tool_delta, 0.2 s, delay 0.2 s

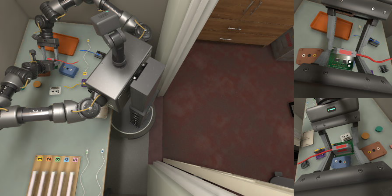R -536 953 557, -4 71 -71, -100 3 8, 65. L -537 972 539, 9 72 69, 99 -2 -10, 74. Base. Camera 1142, 8 95 30, 100 -8 0

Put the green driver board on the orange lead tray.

R504493451500496503500 L501500501500500500490 B500500500
